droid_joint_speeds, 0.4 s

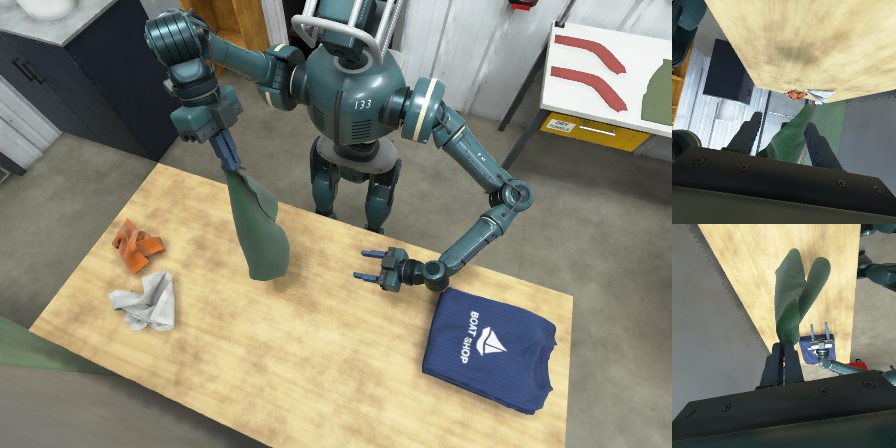R joints 140 20 -102 62 -49 96 140, 482 -79 1447, 23 26 -94, -97 7 -22, 4. L joints 46 64 -58 98 136 -60 -83, 438 182 1046, 1 -91 -42, 100 1 1, 60. Torso joints 494. Base. Camera 772 259 1936, -43 -19 -88, -36 93 -3

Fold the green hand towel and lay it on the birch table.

[0.06, -0.01, -0.13, -0.01, 0.12, -0.04, 0.41, 1.00, 0.00, 0.00, 0.00, 0.00, 0.00, 0.00, 0.00, 0.46, 0.000, 0.000, 0.000, 0.000]
